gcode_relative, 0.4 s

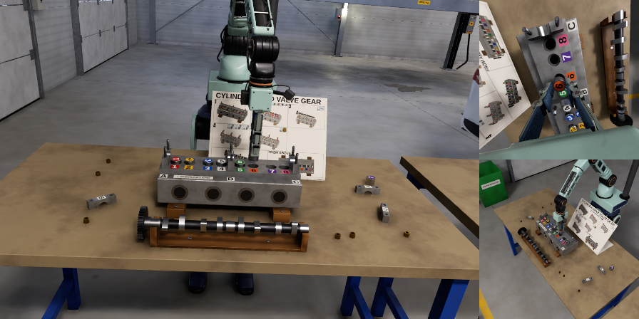R 552 49 985, -1 0 -100, 100 0 -1, 29. Base. Camera 1583 -66 1387, -92 7 -39, 4 100 7

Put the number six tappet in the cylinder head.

G91 G1 X0.4 Y0.5 Z-10.9 A0.0 B0.0 C0.0 S0.0
